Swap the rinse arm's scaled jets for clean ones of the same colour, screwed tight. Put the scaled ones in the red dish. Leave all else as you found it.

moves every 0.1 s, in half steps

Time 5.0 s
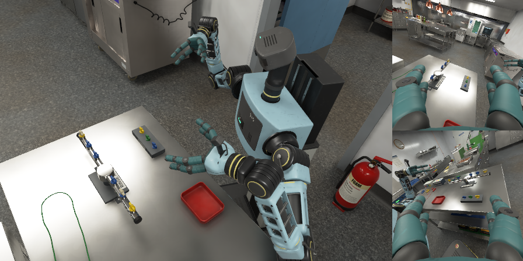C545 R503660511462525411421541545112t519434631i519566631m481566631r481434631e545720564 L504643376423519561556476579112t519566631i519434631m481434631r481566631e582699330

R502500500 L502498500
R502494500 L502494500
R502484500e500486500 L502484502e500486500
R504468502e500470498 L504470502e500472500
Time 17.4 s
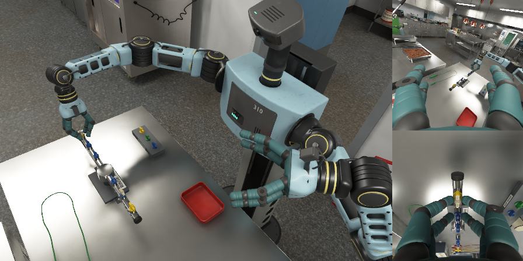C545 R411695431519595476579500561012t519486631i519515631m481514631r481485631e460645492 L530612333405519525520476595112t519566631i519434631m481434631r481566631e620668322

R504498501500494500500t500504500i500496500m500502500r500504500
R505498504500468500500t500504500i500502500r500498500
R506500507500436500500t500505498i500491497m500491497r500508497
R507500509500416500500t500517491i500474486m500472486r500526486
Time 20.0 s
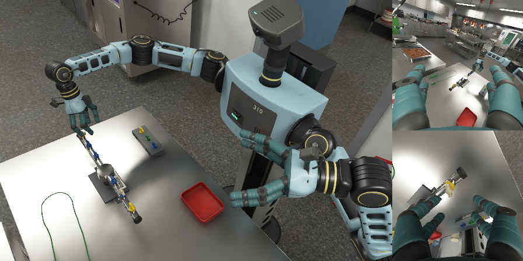C545 R417692437527595487515510598058t518462630i519536631m481535631r481465631e460643492 L530612333405519525520476595112t519566631i519434631m481434631r481566631e620668322

R516516502485576488500
R511522500491546490500
R504516500496522494500
hold
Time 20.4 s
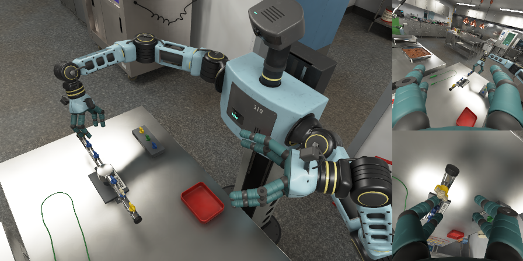C545 R418695437526593474543513589060t519462631i519538631m481537631r481463631e462646501 L530612333405519525520476595112t519566631i519434631m481434631r481566631e620668322

hold
hold
R512500507499502502500
R520500514499506502500
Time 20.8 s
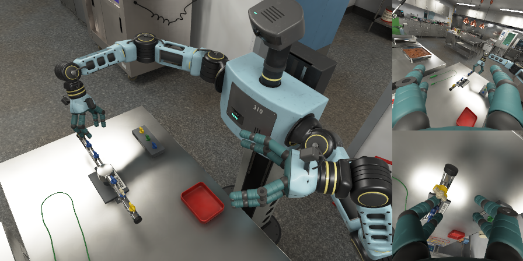C545 R419695437525593474544513589060t519462631i519538631m481537631r481463631e463646502 L530612333405519525520476595112t519566631i519434631m481434631r481566631e620668322

R521500518499510502500
R516498521500510500500
R506498524500510500500
R495498524500510500500t500503501
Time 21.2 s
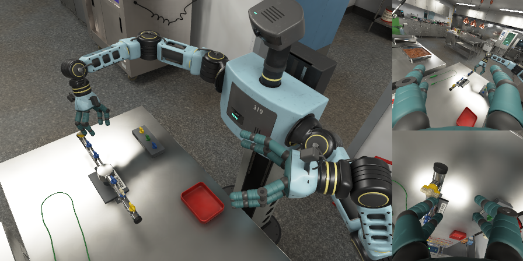C545 R421695441523593472549514586062t518459631i519538631m481537631r481463631e465647508 L530612333405519525520476595112t519566631i519434631m481434631r481566631e620668322

R488498521500512500500t500504501
R481500516500512500500
R475500510500512500500t501504500
R472502500500512500500
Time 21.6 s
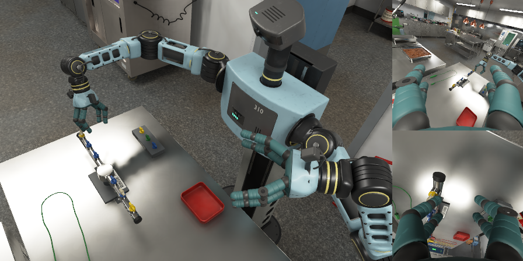C545 R418695443521593470554514583057t518464631i519538631m481537631r481463631e465647508 L531612333405519525520476595112t519566631i519434631m481434631r481566631e620668322

R474500490500512500500t501500500
R478500483500512500500t501498500
R487498478500512500500t500496500
R495498475500512500500t500494500
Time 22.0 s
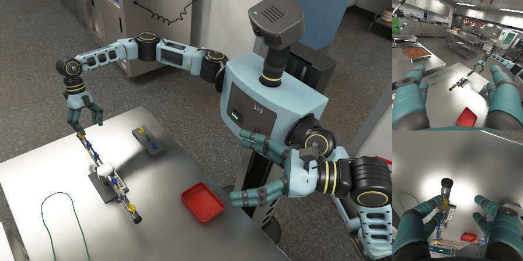C545 R414695440519593469561514578055t519466631i519538631m481537631r481463631e464647505 L530612334405519525520476595112t519566631i519434631m481434631r481566631e620668322

R504498472500510500500t500494500
R512498473500510500500t500494500
R522498476500510500500
R528498481499510502500t499496500
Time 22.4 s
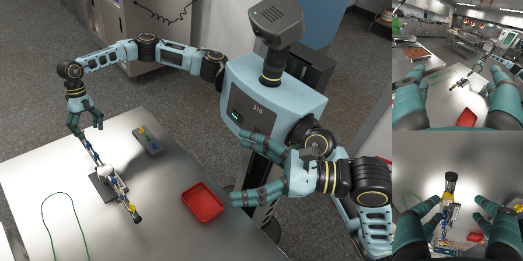C545 R416695435517593468566513574061t519461631i519538631m481537631r481463631e463646504 L530612333405519525520476595112t519566631i519434631m481434631r481566631e620668322

R532498488499510502500
R534498495500510500500
R531498503498510499500t499501500
R529498509498510499500t500503500
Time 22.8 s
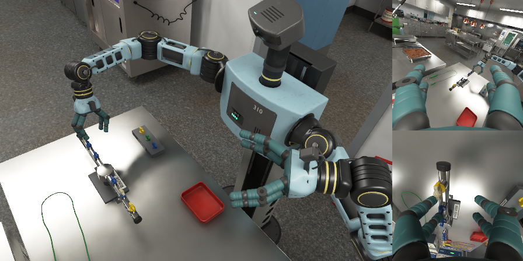C545 R421695434514593466571514569065t518457631i519538631m481537631r481463631e465647508 L530612333405519525520476595112t519566631i519434631m481434631r481566631e620668322

R522498517498510499500t500504500
R513498522501510498500t500505500
R502498522501510498500t500506500
R494498523500512500500t500507500
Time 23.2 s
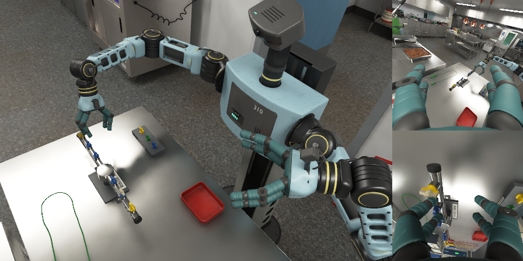C545 R423695437512593465575514564063t518459631i519538631m481537631r481463631e468647513 L530612333405519525520476595112t519566631i519434631m481434631r481566631e620668322

R486500520500512500500t500507500
R478500519500512500500
R472500511500512500500
R471500504500512500500t501500500
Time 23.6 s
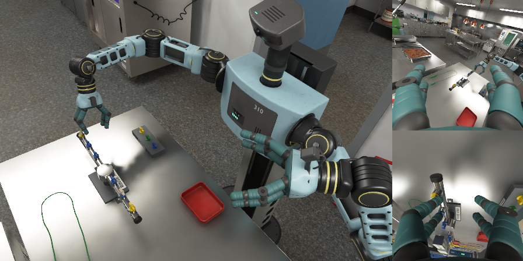C545 R419695440510593464580514558055t518467631i519538631m481537631r481463631e468647513 L531612333405519525520476595112t519566631i519434631m481434631r481566631e620668322

R475500493500512500500t501498500e490494481
R480500484500512500500t501496500e489490479
R487498478500512500500t501495500
R493498474500510500500t501494500
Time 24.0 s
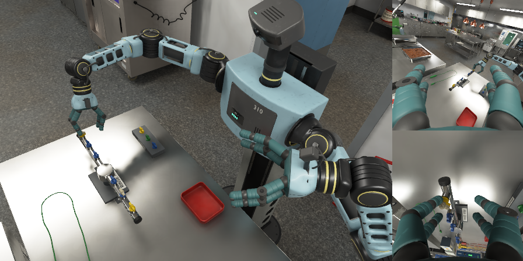C545 R415695438508593464584514553055t519467631i519538631m481537631r481463631e466646510 L530612334405519525520476595112t519566631i519434631m481434631r481566631e620668322

R504498472500510500500t500494500
R511498470499510502500t500494500
R521498473499510502500t500495500
R525498477500510500500
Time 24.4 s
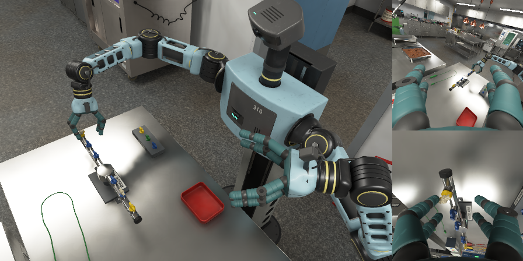C545 R417695432504593463588514546062t520459631i519538631m481537631r481463631e466646509 L530612334405519525520476595112t519566631i519434631m481434631r481566631e620668322

R530498483500510500500t499499500
R531498492500510500500t499501501
R529498502500510500500
R526498510500510500500t499504501
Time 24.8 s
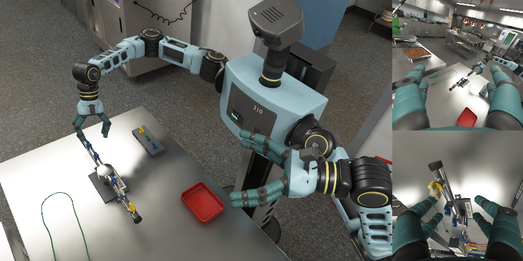C545 R422695430502593463590514540065t519457631i519538631m481537631r481463631e467646511 L530612333405519525520476595112t519566631i519434631m481434631r481566631e620668322

R520498516500510500500t499505500
R512498519500510500500t499506500
R502498522501512498500t500507500
R493500525501512498500
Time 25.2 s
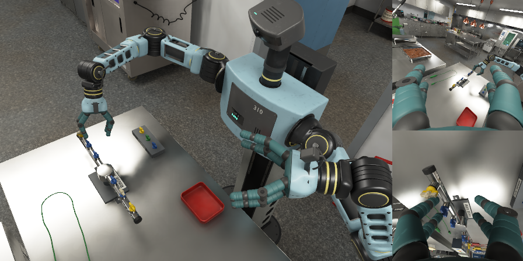C545 R423694433499593463593514534061t517461631i519538631m481537631r481463631e469646515 L531612333405519525520476595112t519566631i519434631m481434631r481566631e620668322

R485500524500512500500t501506499
R479502522500512500500
R474502514500512500500
R473500505500512500500t501498500
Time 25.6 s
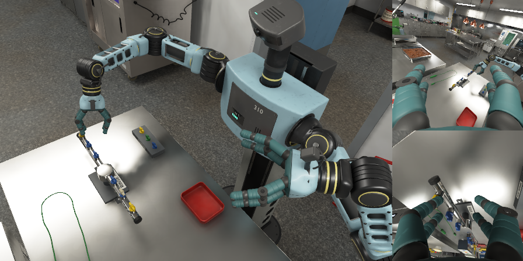C545 R419694436497593463595514527054t518468630i519538631m481537631r481463631e470646516 L531612333405519525520476595112t519566631i519434631m481434631r481566631e620668322

R475500493500510500500t501496501
R478498485500510500500t501495501
R486498475500510500500t501493501
R493498472500512500500t500494500
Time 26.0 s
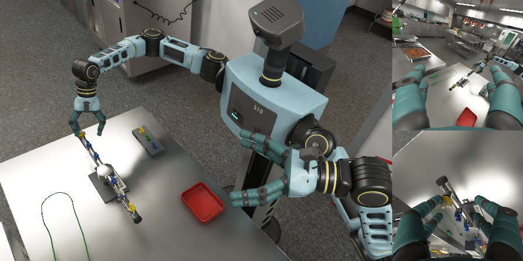C545 R415694433495593464597513521058t520464631i519538631m481537631r481463631e468646513 L530612334405519525520476595112t519566631i519434631m481434631r481566631e620668322

R503498469500512500500t500494500
R509496471499510502500t499495500
R510482480
R508470490t499499500
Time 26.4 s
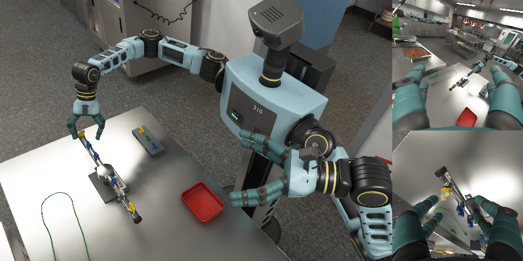C545 R416693429492593464598514515064t519458631i519538631m481537631r481463631e466645510 L530612333405519525520476595112t519566631i519434631m481434631r481566631e620668322

R505474498500500500500t499501500
R502486501t500503500
Rt500503500
hold
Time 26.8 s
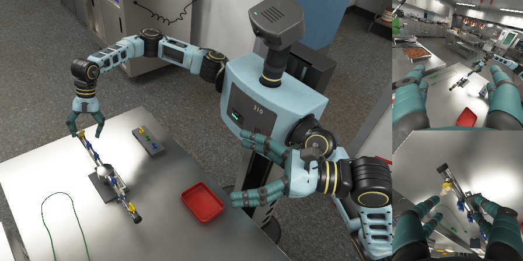C545 R416690428492593464598514515061t519461631i519538631m481537631r481463631e466645510 L530612333405519525520476595112t519566631i519434631m481434631r481566631e620668322

hold
R492498505500528494500t500505500i500495500m500495500r500505500
R481498510502558488500
R472498513502578484500t500505500i500495500m500495500r500505500
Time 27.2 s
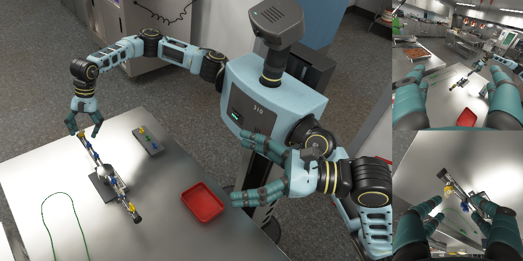C545 R414690430489594467599509493053t519465631i519534631m481534631r481466631e466645509 L530612333405519525520476595112t519566631i519434631m481434631r481566631e620668322

R469500514502584484500t500505500i500495500m500495500r500505500e496488488
R471504515500580487500t500505500i500495500m500495500r500505500
R475510514500572489500t500505500i500495500m500495500r500505500
R486516510498548493500t500505500i500495500m500495500r500505500
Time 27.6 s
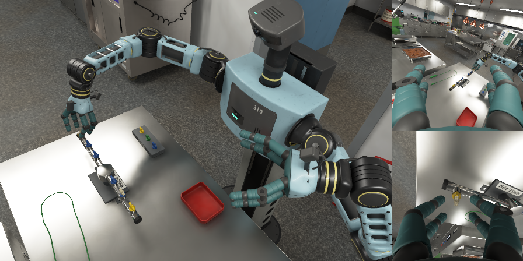C545 R408692432483595474585501447042t519471631i519529631m481529631r481471631e465643507 L530612333405519525520476595112t519566631i519434631m481434631r481566631e620668322

R494516504499524497500t500505500i500495500m500495500r500505500
R499512502t500505500i500495500m500495500r500505500
Rt500505500i500495500m500495500r500505500
Rt500505500i500495500m500495500r500505500
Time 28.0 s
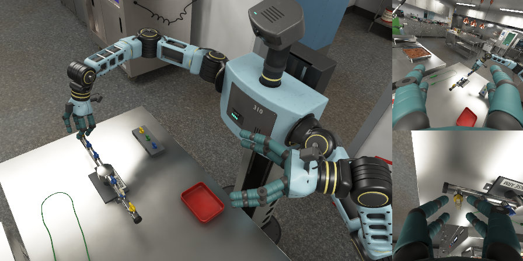C545 R408694432482595475582500442030t519477631i519523631m481523631r481477631e465644507 L530612333405519525520476595112t519566631i519434631m481434631r481566631e620668322

Rt500505500i500495500m500495500r500505500
Rt500505500i500495500m500495500r500505500
Rt500505500i500495500m500495500r500505500
Rt500505500i500495500m500495500r500505500
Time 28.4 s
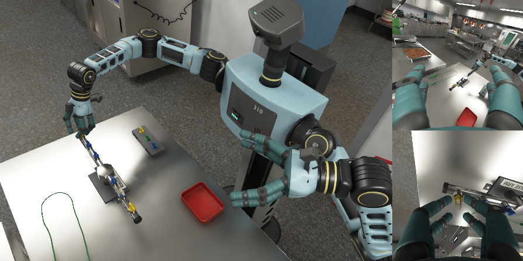C545 R408694432482595475582500442018t519483631i519518631m481517631r481483631e465644507 L530612333405519525520476595112t519566631i519434631m481434631r481566631e620668322

Rt500505500i500495500m500495500r500505500
Rt500505500i500495500m500495500r500505500
Rt500505500i500495500m500495500r500505500
Rt500505500i500495500m500495500r500505500
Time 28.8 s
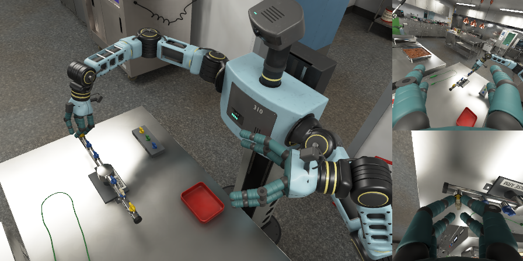C545 R408694432482595475582500442006t519490631i519512631m481512631r481488631e465644507 L530612333405519525520476595112t519566631i519434631m481434631r481566631e620668322

Rt500505500i500495500m500495500r500505500
Rt500505500i500499500m500495500r500505500
R502498501500494500500t500500499m500495500r500505500
R502498501500460500500t500503499i500494498m500497499r500503499
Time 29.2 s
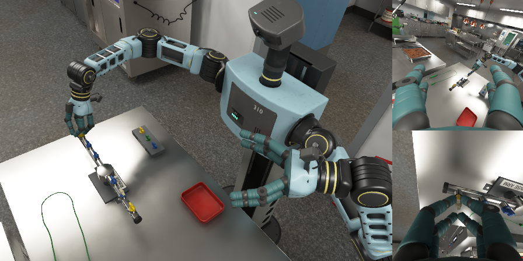C545 R408694432483595474584500445004t519492631i519512632m481507632r481493631e465644507 L530612333405519525520476595112t519566631i519434631m481434631r481566631e620668322

R504498500500420500500t500508496i500486494m500491495r500509495
R504498501500396500500t500513494i500480490m500484491r500515491
R504498501500386500500t500513494i500478489m500483490r500517491
R504498501500384500500t500512494r500516491
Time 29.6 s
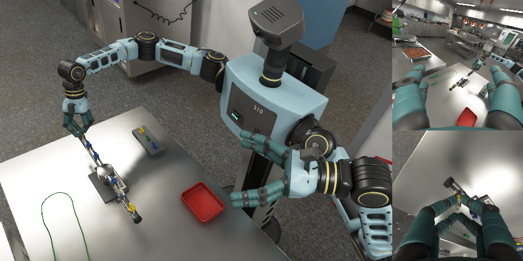C545 R409694432502595470600499506000t519494631i519511632m481505630r481495630e463645503 L530612333405519525520476595112t519566631i519434631m481434631r481566631e620668322

R503498503499384502500i500478489
R503498503497386501500i500479489
R503496503499386502500
R502498505499384502500
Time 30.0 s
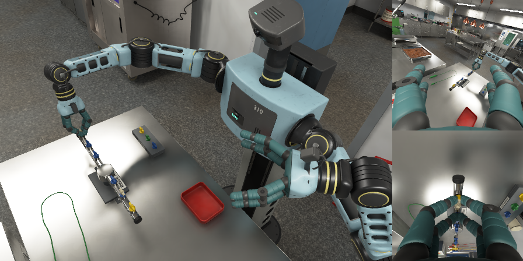C545 R410694432522595478570500571000t519494631i519511632m481505630r481495630e460645492 L530612333405519525520476595112t519566631i519434631m481434631r481566631e620668322

R502496505499390502500
R502492505500424500500
R501488503
R501482503
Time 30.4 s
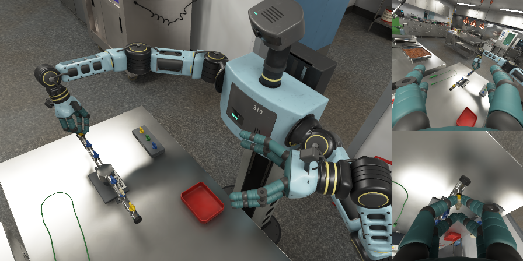C545 R410692433530595489535500594000t519494631i519510631m481505630r481495630e458645480 L530612333405519525520476595112t519566631i519434631m481434631r481566631e620668322

R503478503
R504472501
R502470501
R502478501
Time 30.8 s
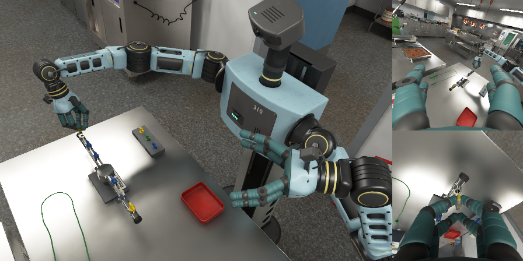C545 R410687433529595489534500594000t519494631i519510631m481505630r481495630e459643480 L530612333405519525520476595112t519566631i519434631m481434631r481566631e620668322

hold
hold
hold
R517480495501502509500e506482530
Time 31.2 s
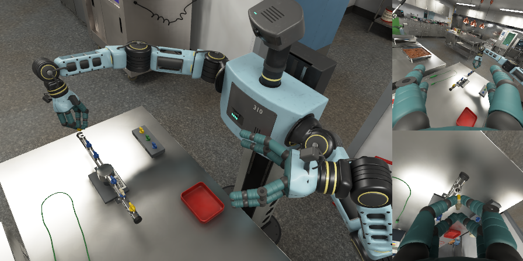C545 R410687433529595489534500594000t519494631i519510631m481505630r481495630e459642479 L530612333405519525520476595112t519566631i519434631m481434631r481566631e620668322

R536464488499502519500e509476563
R567466476498506533500e517482598
R592476466494508545500
R612488456491510552500
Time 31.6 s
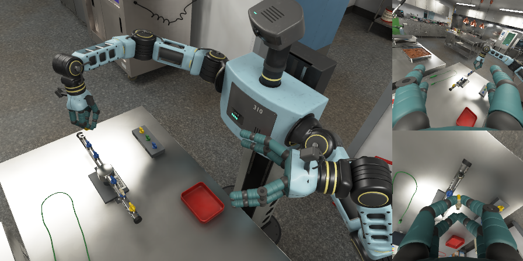C545 R421682428506599487537510592000t519494631i519510631m481505630r481495630e461639495 L530612333405519525520476595112t519566631i519434631m481434631r481566631e620668322

R628494449490510556500
R634498443489512547500
R636498439487510534500
R634500439487510517500
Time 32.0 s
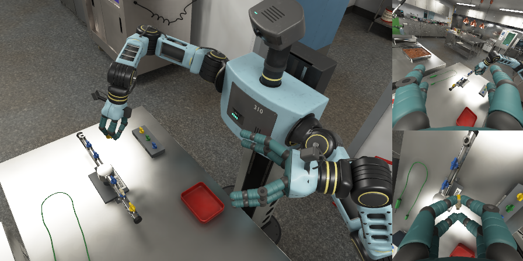C545 R442681419478596483538525589000t519494631i519510631m481505630r481495630e464639503 L530612333405519525520476595112t519566631i519434631m481434631r481566631e620668322

R631500440488508504500e489480460
R629500439489506494500
R629498439490506488500
R629498439491506484500t500511495i500478489
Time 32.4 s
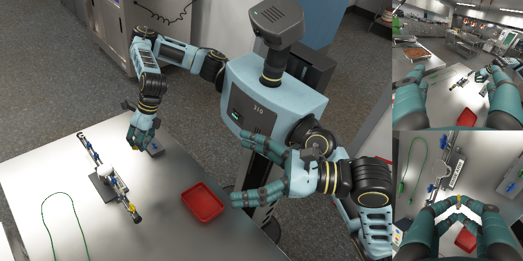C545 R465681407477595477542531585000t519494631i519510631m481505630r481495630e462635494 L530612333405519525520476595112t519566631i519434631m481434631r481566631e620668322

R629500439491506484500
R629508439491506484500
R629518441490506481500e501486404
R624532442492506482500e505494401
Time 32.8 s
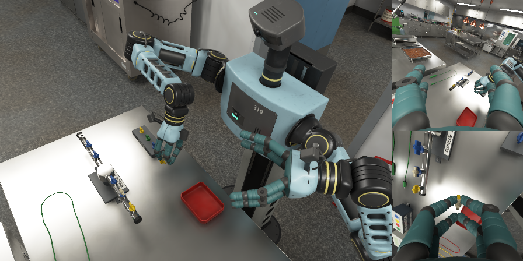C545 R489682396485595473549531582000t519494631i519510631m481505630r481495630e460632478 L530612333405519525520476595112t519566631i519434631m481434631r481566631e620668322

R619546444492504482500
R613558448494504483500
R603566453493504485500
R587566460495504485500
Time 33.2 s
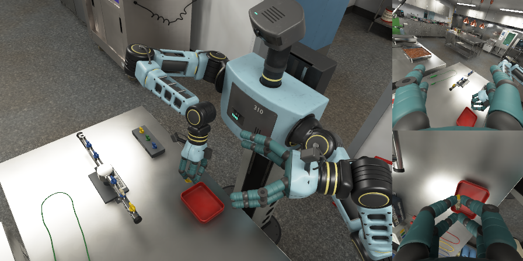C545 R511694384494595470555529579000t519494631i519510631m481505630r481495630e463634459 L531613333405519525520476595112t519566631i519434631m481434631r481566631e620668322

R569562468494502487500
R547554481
R525546490
R510532497
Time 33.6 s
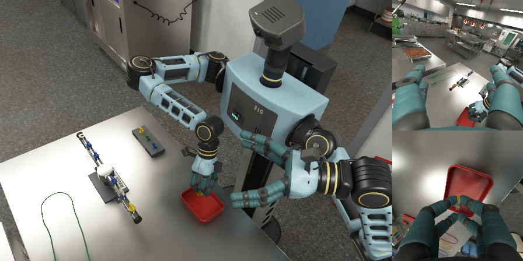C545 R519704381498595468557527578000t519494631i519510631m481505630r481495630e465640450 L531613333405519525520476595112t519566631i519434631m481434631r481566631e620668322

hold
R501504503
hold
R501500503
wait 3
R499500504
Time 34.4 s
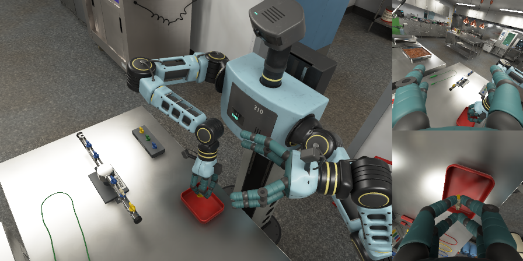C545 R519705380498595468557527578000t519494631i519510631m481505630r481495630e465641449 L531613333405519525520476595112t519566631i519434631m481434631r481566631e620668322

hold
hold
hold
R493510506
R488520508
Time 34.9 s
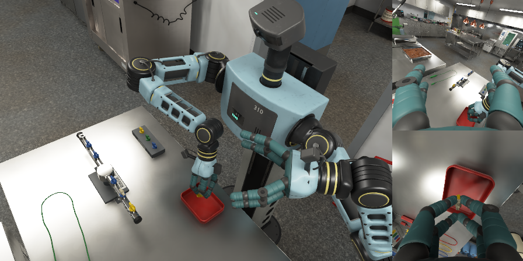C545 R519706381498595468557527578000t519494631i519510631m481505630r481495630e465642450 L531612333405519525520476595112t519566631i519434631m481434631r481566631e620668322

R488530508
R492534505
R496532505
R499526504e501506496
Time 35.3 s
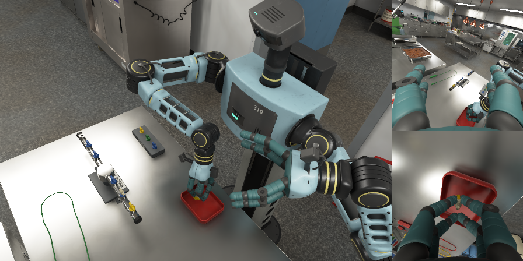C545 R517712381498595468557527578000t519494631i519510631m481505630r481495630e464645451 L530612333405519525520476595112t519566631i519434631m481434631r481566631e620668322

R501514503
hold
hold
hold
Rt500508497i500483492m500488494r500512494
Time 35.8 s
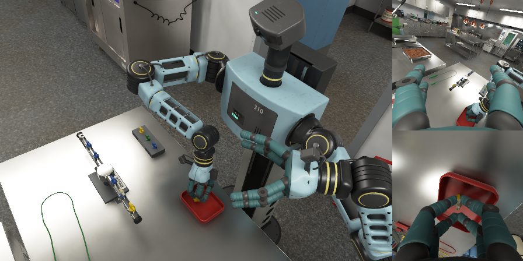C545 R517714381498595468557527578000t519494631i519510631m481505630r481495630e464645451 L531613333405519525520476595112t519566631i519434631m481434631r481566631e620668322

R499496502t500503499i500494498m500496498r500504498
R499490502t500499500i500501500m500501500r500499500
R499482502t500497500i500503500m500503500r500497500
R500460504500502500500t500495500i500505500m500505500r500495500
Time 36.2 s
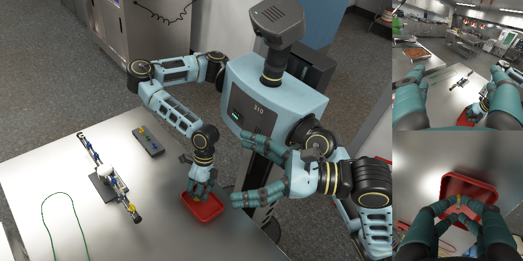C545 R517712381498595468557527578004t519492631i519512632m481507630r481493630e464644451 L531613333405519525520476595112t519566631i519434631m481434631r481566631e620668322

R495436507t500482499i500516499m500516500r500484500
R474414518501504503500t500480500i500517500m500520501r500480501
R446404531502508505500t500485500i500512500
R419410547502512507500t500494500
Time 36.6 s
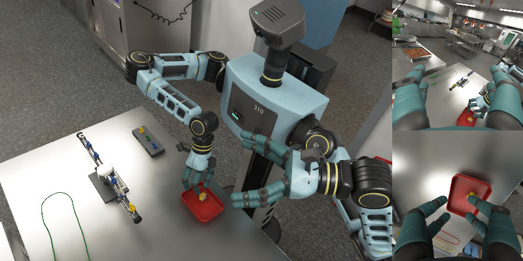C545 R513698384496595468558528576039t519472631i519527632m481525631r481475631e463638457 L531613333405519525520476595112t519566631i519434631m481434631r481566631e620668322

R400422557503514510500i500502499
R390438566505516510500r500498500
R384450570505516510500
R383466574507516509500m500501500e501494611
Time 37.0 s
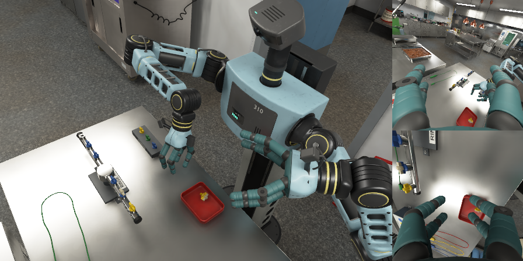C545 R493686395488595471564530571042t519471631i519529631m481528631r481472631e460634476 L530612333405519525520476595112t519566631i519434631m481434631r481566631e620668322

R381480580507514509500
R388496589506514507500
R397508600504514500500
R415524614503512491500
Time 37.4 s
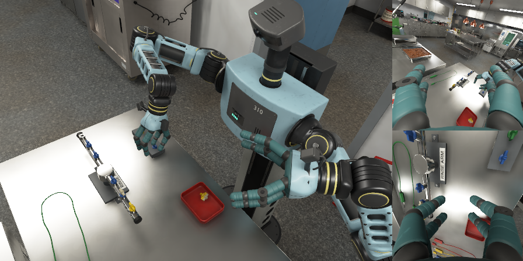C545 R472684410483595475569530566042t519471631i519529631m481529631r481471631e462637498 L530612333405519525520476595112t519566631i519434631m481434631r481566631e620668322

R436534626503510480500
R457544633502508473500
R473550635500506466500
R484554630500506466500
